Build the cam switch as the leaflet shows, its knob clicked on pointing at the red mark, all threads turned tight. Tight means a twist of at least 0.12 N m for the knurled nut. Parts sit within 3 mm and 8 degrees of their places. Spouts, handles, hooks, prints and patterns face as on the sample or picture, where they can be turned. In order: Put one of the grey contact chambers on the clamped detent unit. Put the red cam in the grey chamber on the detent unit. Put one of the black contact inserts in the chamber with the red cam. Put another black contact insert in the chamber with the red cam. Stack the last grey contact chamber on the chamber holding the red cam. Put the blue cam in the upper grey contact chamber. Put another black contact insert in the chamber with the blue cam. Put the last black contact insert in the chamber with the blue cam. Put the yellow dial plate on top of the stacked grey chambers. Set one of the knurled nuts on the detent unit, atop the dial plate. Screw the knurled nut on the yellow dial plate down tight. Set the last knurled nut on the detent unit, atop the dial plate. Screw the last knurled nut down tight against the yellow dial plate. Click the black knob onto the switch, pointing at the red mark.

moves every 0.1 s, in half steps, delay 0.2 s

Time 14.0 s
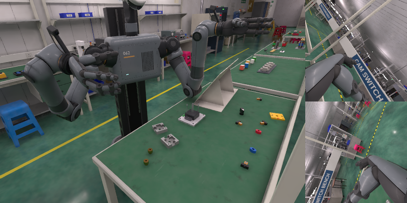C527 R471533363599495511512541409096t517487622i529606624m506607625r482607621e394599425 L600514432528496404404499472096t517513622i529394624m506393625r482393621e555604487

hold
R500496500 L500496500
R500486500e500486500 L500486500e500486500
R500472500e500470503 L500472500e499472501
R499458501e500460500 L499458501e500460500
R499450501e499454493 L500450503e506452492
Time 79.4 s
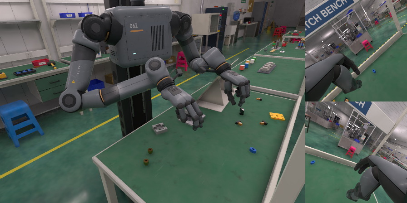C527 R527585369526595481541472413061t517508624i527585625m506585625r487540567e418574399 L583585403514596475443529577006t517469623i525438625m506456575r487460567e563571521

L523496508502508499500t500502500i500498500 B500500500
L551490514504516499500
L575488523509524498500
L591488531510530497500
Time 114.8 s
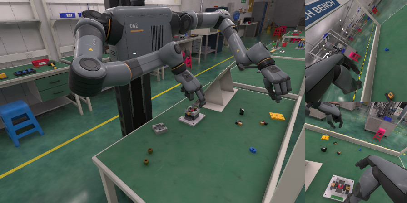C527 R540586421511593535559522422096t517487622i529605624m506606624r487540567e450540363 L626584409526593476501524597008t517471623i525436625m506456575r487459567e598512525

R481490409504488482500e397536536
R467496400497488482500e396528541
R452500391488490484500e395520547
R439504386481490484500e396510551
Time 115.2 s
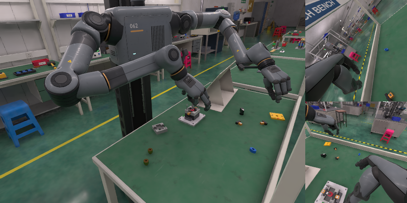C527 R539582404517587546570522432096t517487622i529605624m506606624r487540567e428549369 L626584409526593476501524597008t517471623i525436625m506456575r487459567e598512525

R426508385475490487500e398498554
R415510391468490491500e405488554
R408506399464490495500e414478555
R406504408462488499500e421470552
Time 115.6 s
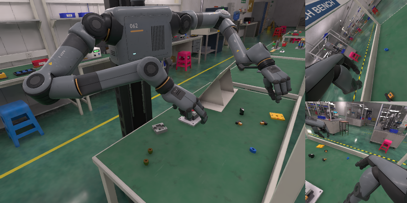C527 R526583379523590536577505436096t517487622i529605624m506607624r487540567e405551379 L626584409526593476501524597008t517471623i525436625m506456575r487459567e598512525

R407500417460486503500e431464547
R413496428461486505500e441460542
R419492436462486509500e451458537
R429490449464486509500e461460532
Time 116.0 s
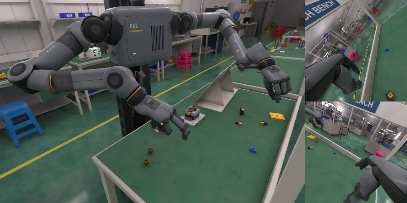C527 R508584359523596515582489444096t517487622i529605624m506607624r487540567e388544391 L626584409526593476501524597008t517471623i525436625m506456575r487459567e598512525

R440488457467486510500e468462527
R449488466472486509500e476466521
R459488473476488508500e482470516
R473490481482490509500e487478510
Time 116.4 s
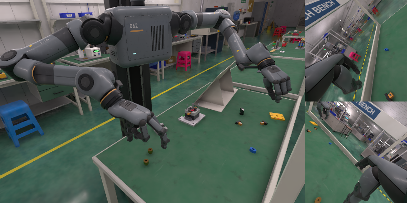C527 R489582344517598487589479460096t517487622i529605624m506607624r487540567e378535398 L626584409526593476501524597008t517471623i525436625m506456575r487459567e598512525

R482492486488494507500e492486506
R490496493492496503500e495490504
R496498498
L500500500
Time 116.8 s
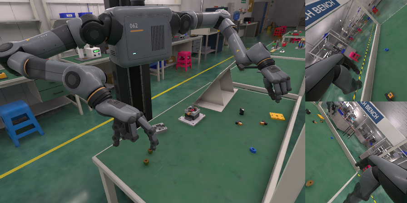C527 R482580339513596474593479470096t517487622i529605624m506607624r487540567e375530401 L626584409526593476501524597008t517471623i525436625m506456575r487459567e598512525

hold
hold
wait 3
L495480496501502502500
L487458492
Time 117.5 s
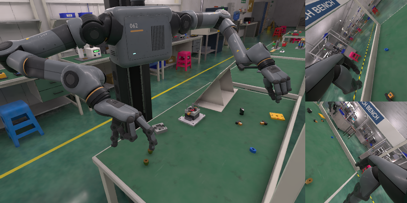C527 R481579339513595473593479471096t517487622i529605624m506607624r487540567e375529401 L626584409527593476501524597008t517471623i525436625m506456575r487459567e598512525

L465448477504506505500
L442450463506512508500
L436448458509514508500
L434452459509514508500
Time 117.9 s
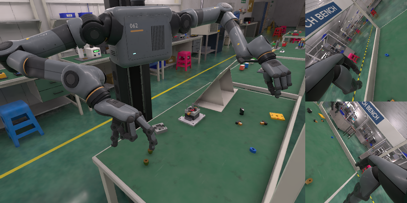C527 R482579339513595473593479471096t517487622i529605624m506607624r487540567e375529401 L622578406524594477503523597008t517471623i525436625m506456575r487459567e598504522

L437456463507514510500
L443462465506512508500
L454470472506508505500
L468478481505506504500
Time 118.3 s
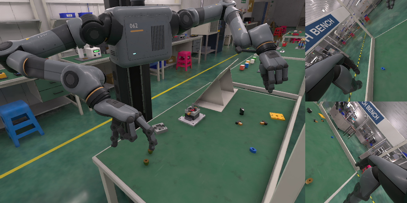C527 R481579339513595473593479471096t517487622i529605624m506607624r487540567e375529401 L608567398516597480512518598008t517471623i525436625m506456575r487459567e600500517

L484488489502504503500
hold
hold
hold
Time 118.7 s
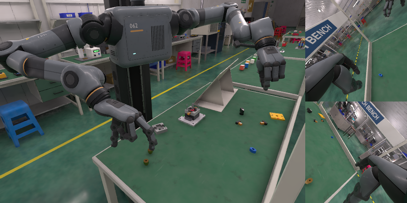C527 R481579339513595473593479471096t517487622i529605624m506607624r487540567e375529401 L600562393512598483516515598008t517471623i525436625m506456575r487459567e602503513

hold
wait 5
B499500502
B494500512
B486500529
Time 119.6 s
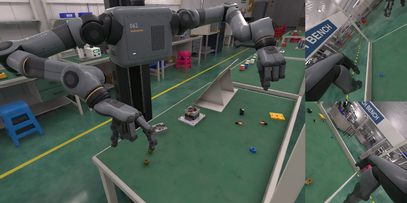C527 R481579339513595473593479471096t517487622i529605624m506607624r487540567e375529401 L600562393512598483516515598008t517471623i525436625m506456575r487459567e602503513

L499498506 B478499547
R502494506 L500496510 B472498560
B468498566
B467498565
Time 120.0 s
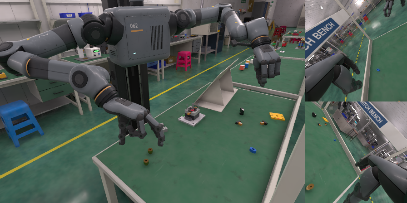C527 R487580342514596474595479476096t517487622i529605624m506607624r487540567e378529398 L602563403512598484511514598008t517471623i525436625m506456575r487459567e596503527

B470498559
B475499550
R499502498 B482499536
B490500519
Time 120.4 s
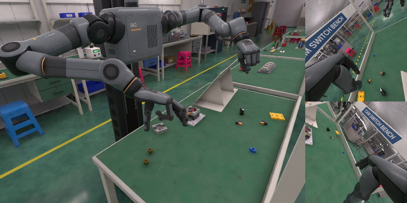C527 R507579361520595477598479497096t517487622i529605624m506607624r487540567e387529391 L606562446516598487489515598008t517471623i525436625m506456575r487459567e575502561

R501504496 L503502495
R499504496 L502502493
R499502496
R500498500
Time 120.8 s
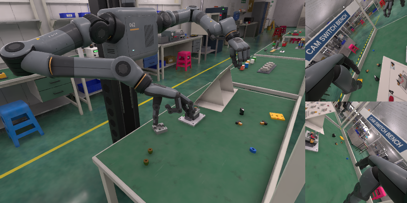C527 R512579367521595479598479504096t517487622i529605624m506607624r487540567e391529389 L605562459517598488482515597008t517471623i525436625m506456575r487459567e566503572

hold
hold
hold
hold
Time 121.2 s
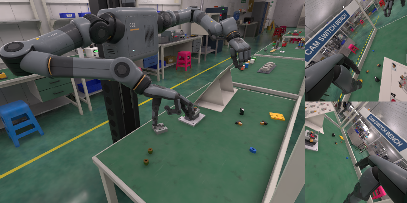C527 R511579367521595479598479504096t517487622i529605624m506607624r487540567e390529389 L605562458517598488482515597008t517471623i525436625m506456575r487459567e567503572

hold
hold
hold
E490500
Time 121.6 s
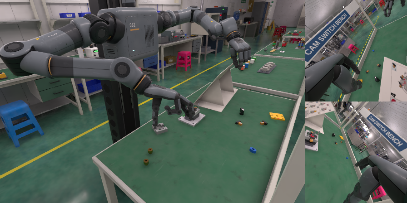C527 R511579367521595479598479504096t517487622i529605624m506607624r487540567e390529389 L605562458517598488482515597008t517471623i525436625m506456575r487459567e567503572

E465501
E431503
R498500501 E402504
L499500498 E389504
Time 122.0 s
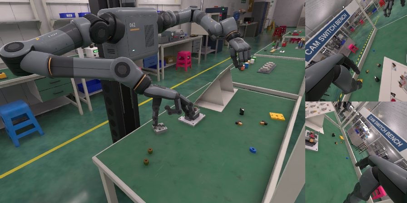C527 R512579367521595479598479504096t517487622i529605624m506607624r487540567e390529389 L605562458517598488482515597008t517471623i525436625m506456575r487459567e567503572

E394504
E419503
hold
hold
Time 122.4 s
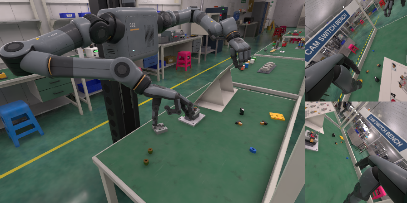C527 R511579367521595479598479504096t517487622i529605624m506607624r487540567e390529389 L605562458517598488482515597008t517471623i525436625m506456575r487459567e567503572

hold
hold
hold
hold
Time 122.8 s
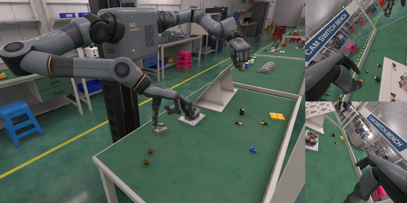C527 R511579367521595479598479504096t517487622i529605624m506607624r487540567e390529389 L605562458517598488482515597008t517471623i525436625m506456575r487459567e567503572

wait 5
Lt500505501i501494501m500500504
Lt500517503i502480503m500495523
Lt500531501i503468501m500472543
Lt500534498i503468498m500447544
Lt500527496i502477496m500444527
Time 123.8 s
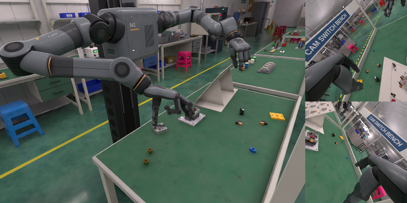C527 R511579367521595479598479504096t517487622i529605624m506607624r487540567e390529389 L605562458517598488482515597024t517480625i526424627m506456588r487459567e567503572

Li501488497m500464508
Lm500481500
Li500498499
hold
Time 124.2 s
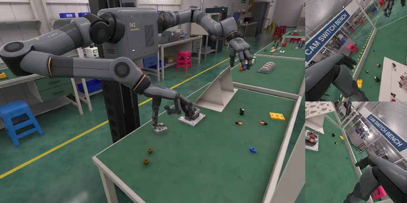C527 R511579367521595479598479504096t517487622i529605624m506607624r487540567e390529389 L605562458517598488482515597096t516512622i529395624m506399625r487459567e567503572

hold
hold
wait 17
L490500480497498505500t500498501i500501500m500503500
L477500457491494509500t500492502i499506500m500509500
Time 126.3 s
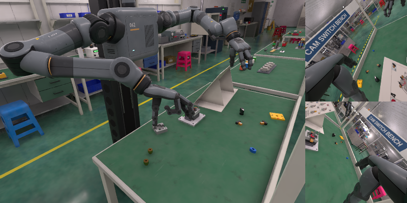C527 R511579367521595479598479504096t517487622i529605624m506607624r487540567e390529389 L605562458517598488482515597096t516513622i529397625m506393625r487459567e567503572

L466502434487492511500t500489502i499510500m500512500
L456502420483492513500t500487501i499509499m500512500
L450504415482492514500i499508499m500512500
L445508422482494514500i500503500m500505500
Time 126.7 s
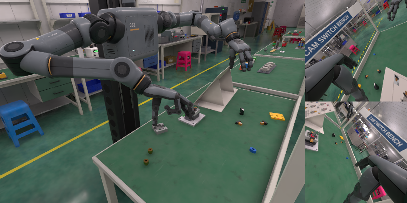C527 R511579367521595479598479504096t517487622i529605624m506607624r487540567e390529389 L602562452513598484479518596092t516509623i528402626m506398625r487459567e570512568

L433518435482502512500i500504500m500505500
L423528450481510509500t500497498m500503500
L416534462483516507500t500503500
L413538470484518508500t500496501i500504500m500505500r500500498
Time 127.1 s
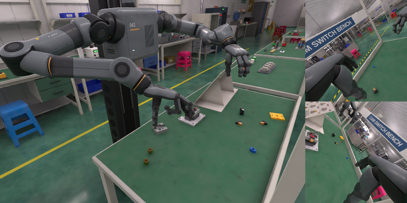C527 R511579367521595479598479504096t517487622i529605624m506607624r487540567e390529389 L588565432502596471473529592069t517497624i527412625m506410625r487459567e574529559

L414540473484520508500t500497500i500500499m500501500r500501500
L415540471484520508500i500501500m500501500r500500499
L415540471489518509500t500494499i500502500m500502499r500500498
L413540474493516507500t500500499i500499501m500499500r500500501
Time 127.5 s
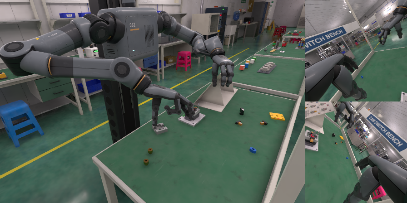C527 R511579367521595479598479504096t517487622i529605624m506607624r487540567e390529389 L569573424492591460483539591063t517495624i527416625m506415625r487460566e570543555

L410542478502506501500t500501500i500498500
L408542481511494498500r500500502
L406540484521486495500e444576450
L407538485526482491500
